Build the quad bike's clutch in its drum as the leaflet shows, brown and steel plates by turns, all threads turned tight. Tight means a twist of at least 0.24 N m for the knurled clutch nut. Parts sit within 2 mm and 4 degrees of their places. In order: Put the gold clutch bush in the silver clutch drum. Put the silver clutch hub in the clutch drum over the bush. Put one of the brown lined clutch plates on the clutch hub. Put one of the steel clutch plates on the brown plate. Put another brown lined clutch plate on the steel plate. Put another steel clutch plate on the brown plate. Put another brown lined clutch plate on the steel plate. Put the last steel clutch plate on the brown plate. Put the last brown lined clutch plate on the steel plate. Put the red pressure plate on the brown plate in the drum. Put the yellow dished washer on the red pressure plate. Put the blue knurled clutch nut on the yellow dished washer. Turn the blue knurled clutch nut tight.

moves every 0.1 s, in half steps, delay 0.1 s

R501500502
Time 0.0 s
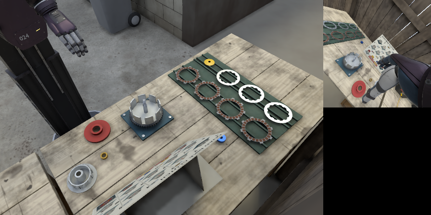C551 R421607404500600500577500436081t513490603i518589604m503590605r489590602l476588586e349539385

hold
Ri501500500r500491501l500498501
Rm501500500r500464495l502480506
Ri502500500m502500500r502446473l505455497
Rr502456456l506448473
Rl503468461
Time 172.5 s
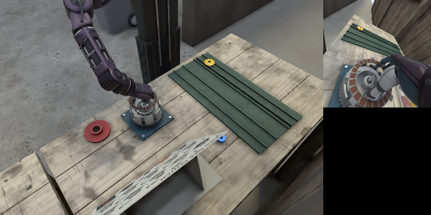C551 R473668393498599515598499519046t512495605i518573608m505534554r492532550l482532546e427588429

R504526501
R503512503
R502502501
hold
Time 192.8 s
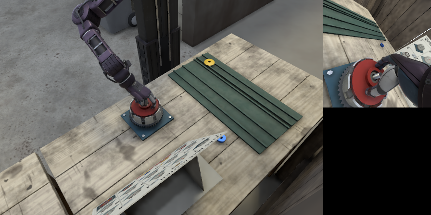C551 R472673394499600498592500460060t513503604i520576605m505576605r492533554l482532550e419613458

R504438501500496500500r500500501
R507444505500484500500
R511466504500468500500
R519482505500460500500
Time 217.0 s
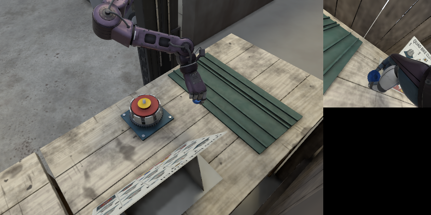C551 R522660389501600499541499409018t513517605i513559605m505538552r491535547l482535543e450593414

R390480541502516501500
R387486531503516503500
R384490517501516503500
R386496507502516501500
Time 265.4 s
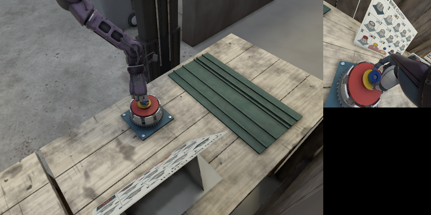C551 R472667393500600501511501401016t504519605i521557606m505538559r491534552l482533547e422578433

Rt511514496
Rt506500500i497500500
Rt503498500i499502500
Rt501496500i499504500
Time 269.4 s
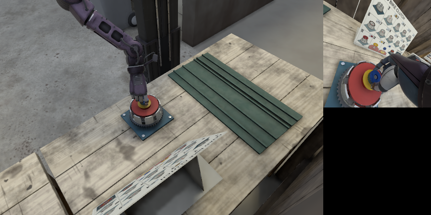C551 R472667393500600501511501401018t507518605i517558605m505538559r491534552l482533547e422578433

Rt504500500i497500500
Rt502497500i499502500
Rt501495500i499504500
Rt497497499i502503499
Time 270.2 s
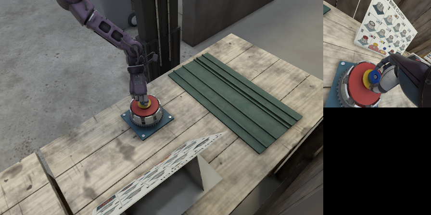C551 R472667394500600501511501401024t505514605i520563606m505538559r491534552l482533547e422578433

Rt500511500i500490499
Rt508514499i494487497
Rt510514498i492487496
Rt512510499i494490497
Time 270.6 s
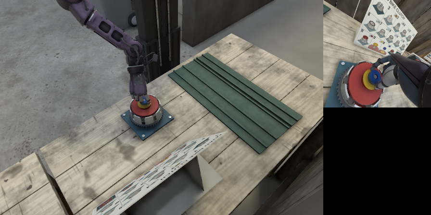C551 R472667394500600501511501401010t497522605i528553605m505538559r491534552l482533547e422578433

Ri493491497
Rt512509499i493491497
Rt512510498i492491496
Rt513511497i492490496
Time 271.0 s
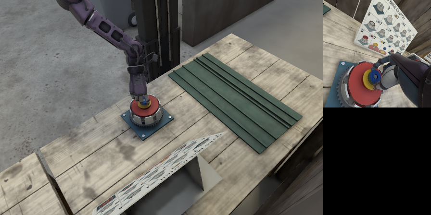C551 R472667394500600501511501401013t501520605i525554606m505538559r491534552l482533547e422578433

Rt513513497i493489496
Rt512514497i494488497
Ri495488497
Rt508515496
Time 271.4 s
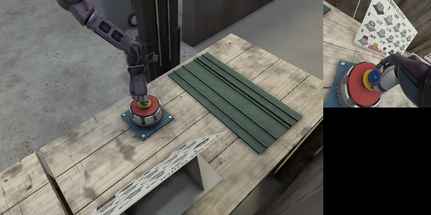C551 R472667393500600501511501401018t510517605i517558606m505538559r491534552l482533547e422578433

Rt502499499i497502499
Rt501495500i499505500
Rt498495500
Rt492497500i506502500
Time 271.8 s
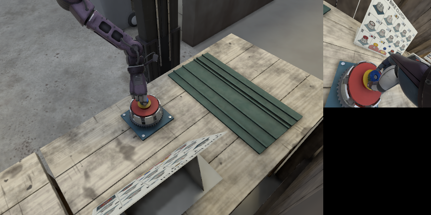C551 R472667393500600501511501401021t515516605i512561605m505538559r491534552l482533547e422578433

Rt486502500i513498500
Rt482506500i516494500
Rt487508500i512492500
Rt496510500i504491499
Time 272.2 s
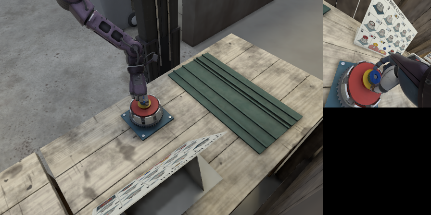C551 R472667393500600501511501401022t502515605i524561606m505538559r491534552l482533547e422578433

Rt506513500i496488498
Rt510515499i492486497
R502500501t512510499i494490497
Ri493491497
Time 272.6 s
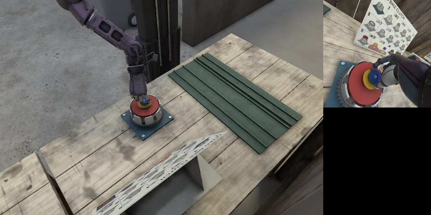C551 R472667394500600501511501401010t498522605i527552605m505538559r491534552l482533547e422578433

Rt512509499
Rt512510498i493491496
Rt512511497i492491496
Rt512512497i492491496
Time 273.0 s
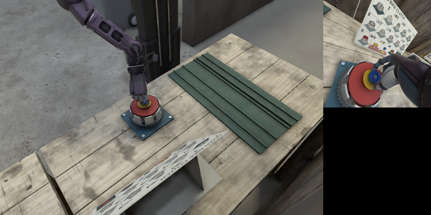C551 R472667394500600501511501401014t502519605i524554606m505538559r491534552l482533547e422578433

Rt512513497i493490497
Ri495488497
Rt508515496
Rt502500499i496501500
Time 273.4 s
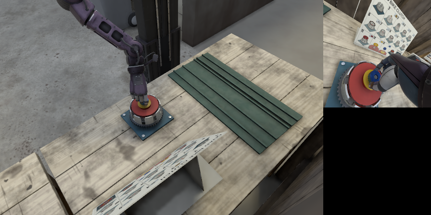C551 R472667393500600501511501401018t512517605i515558606m505538559r491534552l482533547e422578433

Rt501496500i498504500
Rt499495500i498505500
Rt495497500i503503500
Rt488500500i510500500
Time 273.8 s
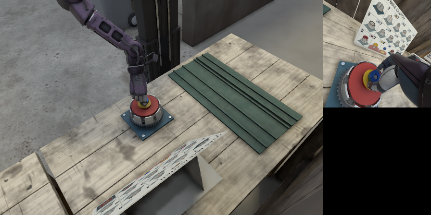C551 R472667393500600501511501401023t515515605i512562606m505538559r491534552l482533547e422578433

Rt483504500i515495500
Rt484507500i515493500
Rt492509500i507492499
Rt502512499i499489498
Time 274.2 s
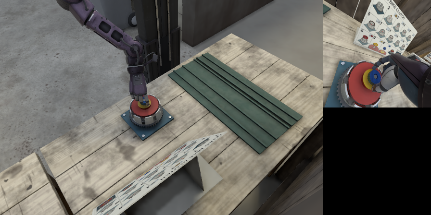C551 R472667394500600501511501401020t498516605i527560606m505538559r491534552l482533547e422578433

Rt509515499i493486497
Rt512511500i493489497
Rt512509500
Rt512509499i493491497
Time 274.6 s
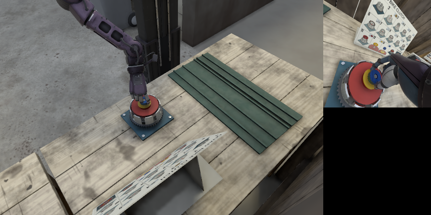C551 R472667394500600501511501401010t498523605i527553605m505538559r491534552l482533547e422578433

Rt512510498i493491496
Rt512511497i492491496
Rt512512497i492490496
Rt512513497i493490497
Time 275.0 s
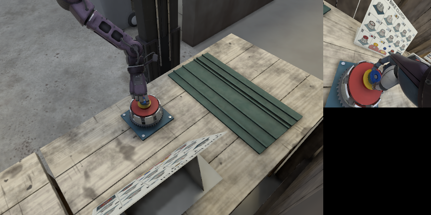C551 R472667394500600501511501401015t503519605i523555605m505538559r491534552l482533547e422578433

Rt511514497i494488497
hold
Rt503500499i496501500
Rt501498500i498503500
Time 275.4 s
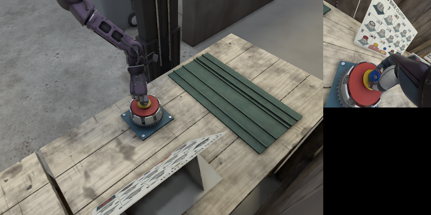C551 R472667393500600501511501401018t514518605i514559606m505538559r491534552l482533547e422578433

Rt500496500i498505500
Rt498497500i500504500
Rt491498499i507501499
Rt485502499i514497499
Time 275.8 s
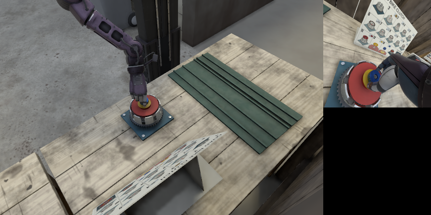C551 R472667393500600501511501401024t514514605i512563606m505538559r491534552l482533547e422578433

Rt483506500i516493500
Rt489508500i511493500
Rt498511500i502490499
Rt507514500i495487498
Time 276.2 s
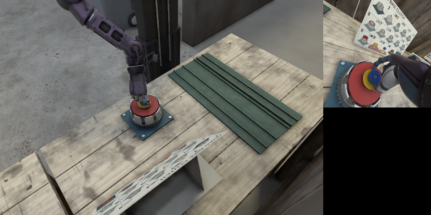C551 R472667394500600501511501401017t496518605i529558606m505538559r491534552l482533547e422578433

Rt510514499i492486497
Rt511510500i493490498
Rt511509499i493491497
Rt512509499i493491496
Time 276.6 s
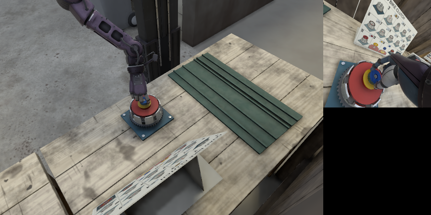C551 R472667394500600501511501401010t498522605i527553606m505538559r491534552l482533547e422578433

Rt513510498i493491496
Rt513511497i493491496
Rt512513497i492490496
Rt511514496i493489496
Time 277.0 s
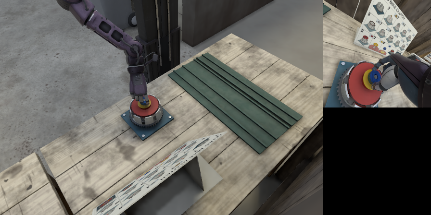C551 R472667394500600501511501401016t505518605i522556606m505538559r491534552l482533547e422578433

Rt510514496i495488496
Rt508515496i497487497
Rt502499500i497502500
Rt500496500i498505500
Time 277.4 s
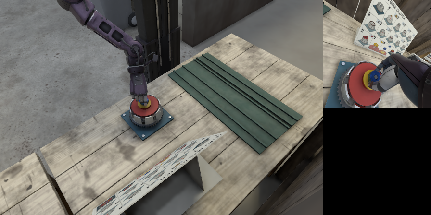C551 R472667393500600501511501401018t515518605i514558605m505538559r491534552l482533547e422578433

Rt499495500i499505500
Rt493497500i504503500
Rt487500500i511499500
Rt483505500i516495500
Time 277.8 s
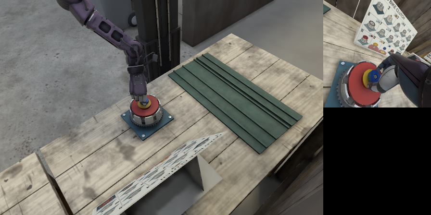C551 R472667394500600501511501401024t514514605i513564606m505538559r491534552l482533547e422578433

R504500501t485507500i514493500
Rt494509500i506491499
Rt504513499i497488498
Rt510515499i492486497
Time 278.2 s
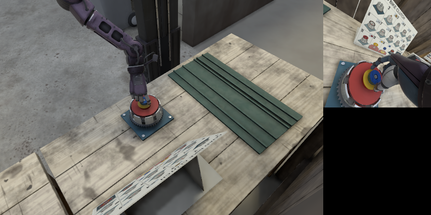C551 R472667394500600501511501401016t495519605i530557606m505538559r491534552l482533547e422578433

Rt512510500
hold
Rt512510499i494491497
Rt512510498i493491496
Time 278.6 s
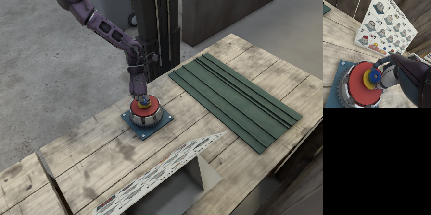C551 R472667394500600501511501401011t499522605i527553605m505538559r491534552l482533547e422578433

Rt513511497i492491496
Rt513511497i492491496
Rt512513497i492490497
Rt511514497i493489497
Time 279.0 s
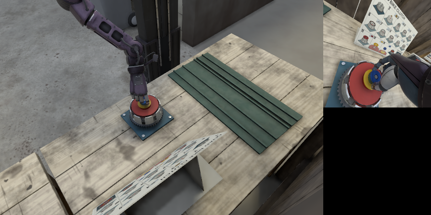C551 R472668394500600501511501401016t505519605i521556605m505538559r491534552l482533547e422578433

Rt509514497
Rt504513497i498488497
Rt502506498i499494498
Rt501498499i498503499
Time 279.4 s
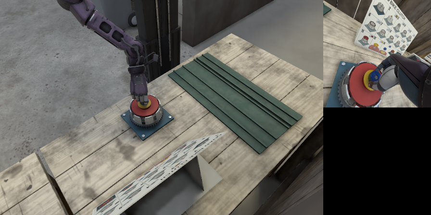C551 R473667393500600501512501401017t513518605i513558606m505538559r491534552l482533547e422578433

Rt502495500i498506500
Rt501496500
hold
Rt499499500i501500500
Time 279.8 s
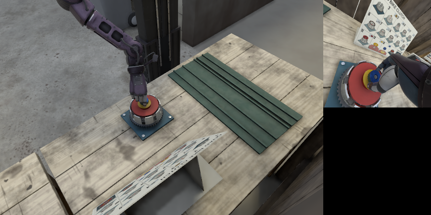C551 R472667393500600501511501401024t515514605i512563606m505538559r491534552l482533547e422578433

Rt498499500i501500500
Rt499500500i500501500
Ri500501500m500499503r500500502l500500501
Rt499501500m500499504r500499503l500500502
Rt499504500i500495500l501499503
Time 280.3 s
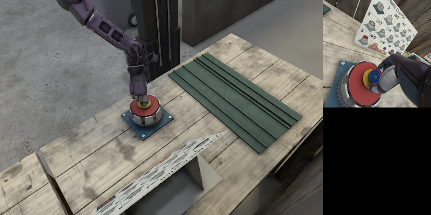C551 R472667394500600501511501401025t513513604i512565606m505537560r491534553l482533547e422578433

Rt499505500i500494500r500500502
Rt500505500i500494500r500500501
Rt500502500i500498500
Rt501504499i501494498
Rt501509498i502489497m500500498r500500498l500500498
Rt501512498i502486497m500500497
Rr500500497
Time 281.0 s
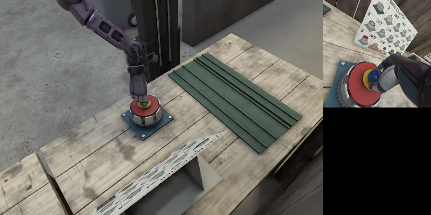C551 R472667393500600501511501401019t513517604i513561605m505537562r492534555l482532550e422578433

Rt500508499i500491499m500500497l501500498
Rt500504499i500495499m500500497r500500498
Rr500500498l501500498
Rm500500498r500500498l500501499
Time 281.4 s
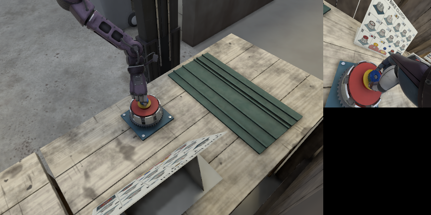C551 R472667393500600501511501401019t513517604i513560606m505537558r492533552l483533547e422578433

Rr500501498
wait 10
R499498502
hold
hold
Rt501513497i502487497
Rt500503499i500498499m500500501r500500501l500500501
Rt500495500i500505500m500500502r500500502l500500502
R501498503t496495500i502505500m500500503r500500503
Rt490497500i509502500m500500503l500500502
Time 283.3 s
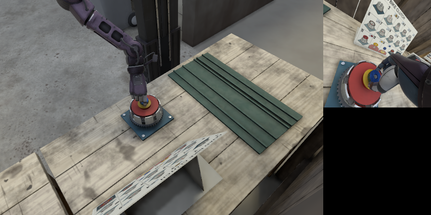C551 R472667394500600501511501401020t513516604i513562605m505537557r492534551l482533547e422578433

Rt485503500i515497500r500500502
Rt484507500i515493500m500500502l501500502
Rt491508500i508492500
Rt501511500i500490499r500500501
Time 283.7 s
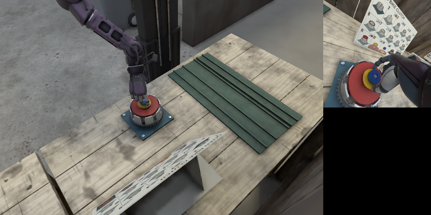C551 R472667394500600501511501401021t498516604i527562605m505537560r492534554l482533549e422578433

Rt508514500i493487498m500500501
Rt510514499i493487497
Rt511509500i494490498r500500501
R502500501t511508499i493491497l500500501
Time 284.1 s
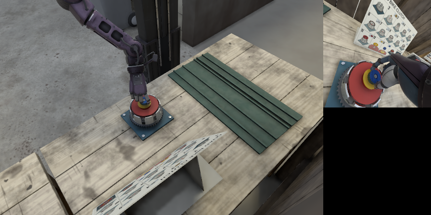C551 R472667394500600501511501401009t498524604i528554605m505536561r492534555l483533550e422578433

Rt512508499
Rt513508498i492491496
Rt514509498i492491497
Rt514510497i491491496
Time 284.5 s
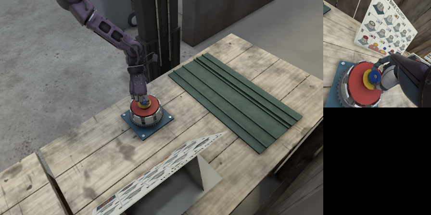C551 R472667394500600501511501401012t501521604i524556605m505536561r492534556l483533551e422578433

Rt514511497i492490497m500500501
Rt513512497i494489497
Rt512512497
Rt508496500i497503500
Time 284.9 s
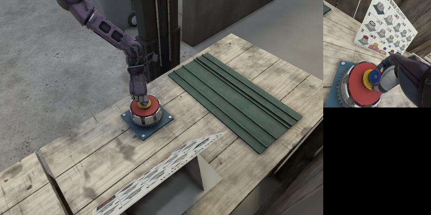C551 R472667394500600501512501401016t508519604i514559605m505536562r492534556l483533551e422578433

Rt506494500i497506500
Rt502494500i499506500
Rt494497500i506503500
Rt486501500i514498500
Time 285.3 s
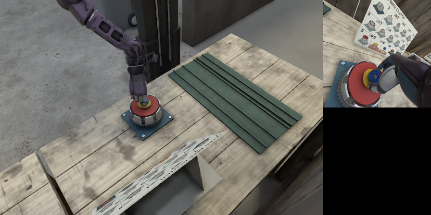C551 R472667394500600501511501401025t514513604i512565606m505536562r492534556l483533551e422578433

R502500501t482506500i517494500
Rt486508500i512492500
Rt496510500i504491499
Rt505513500i496488498
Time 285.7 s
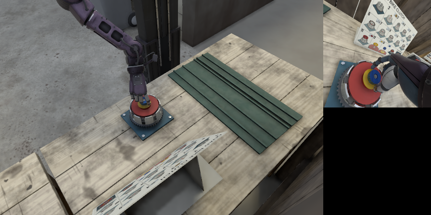C551 R472667394500600501511501401016t495518604i530558606m505536562r492534556l483533551e422578433

Rt510514499i492486497
Rt511509500i494491498
Ri494492498
Rt511507499i493492497
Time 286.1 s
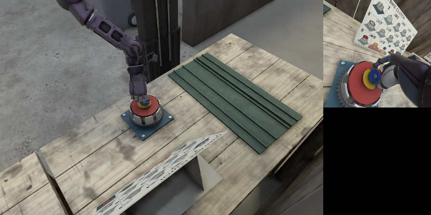C551 R472667394500600501511501401008t498524604i527553605m505536562r492534556l483533551e422578433

Rt512507499i492492497
Rt514508498i492492496
Rt515508498i492492497
Rt516510498i492491497
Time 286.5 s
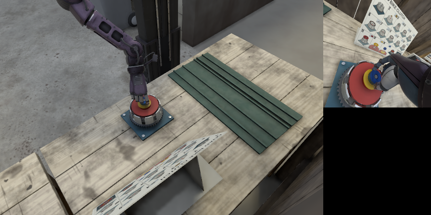C551 R472668394500600501512501401012t500521604i522556605m505536562r492534556l483533551e422578433

Rt516511498i493490497
hold
Rt511510498i497491498
Rt511503499i498498499
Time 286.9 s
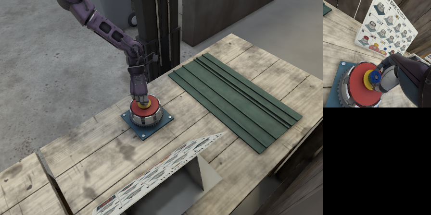C551 R473668393500600501512501401016t504518604i515558605m505536562r492534556l483533551e422578433

Rt511495500i497506500
Rt510494501i497507500
hold
Rt501498500i500502500
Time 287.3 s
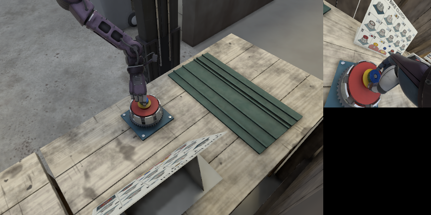C551 R472668394500600501511501401024t514513604i512564605m505536562r492534556l483533551e422578433

Rt499499500
Ri501500500
hold
Rt499501500i500501500
Rl500499499
hold
R502502501497500501500
R504504501
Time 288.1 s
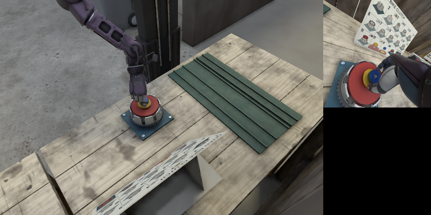C551 R472667394500600501511501401026t513512604i512566605m505536562r492534556l482533550e422578433

hold
hold
hold
Rt500505500i500495500
hold
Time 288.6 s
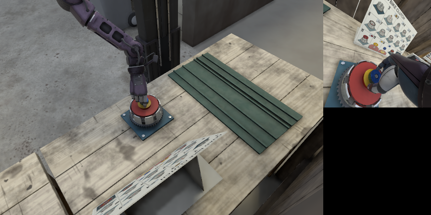C551 R472668394500600500511500401026t513513604i512566605m505536562r492534556l482532550e422578433

Rt500505500i501494500
Rt500504500i500494500
Rt500501500i500499500
Rt501514497i502485496m500500499r500500499
Rt502528491i504471489m500500497r500500497l500500498
Rt504538483i506461481
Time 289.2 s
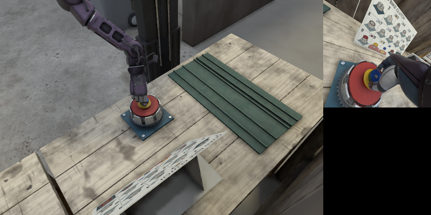C551 R472668394500600500511500401018t513518604i513561605m505536562r492534555l482532550e422578433

Rm500500497l501500498
Rt504538482i507462481m500500497r500500498l501501498
Rt504535485i506465483r500500498
Rt503529489i504470487m500500497r500500498l500500498
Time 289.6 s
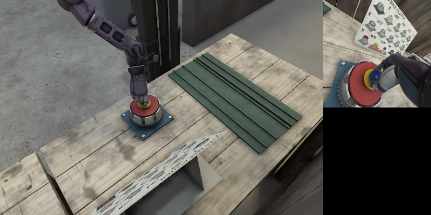C551 R473668394500600500511500401015t513520604i513559605m505537557r492534552l483533547e422578433

Rt503533487i505466485r500500498l500500498
R497498501500502500500t505538482i507462481m500500498r500500498
R497498501500512500500m500500498r500500498l500501498
R499498502500524500500i506462480r500500498
R499500502499532502500m500501498r499501498
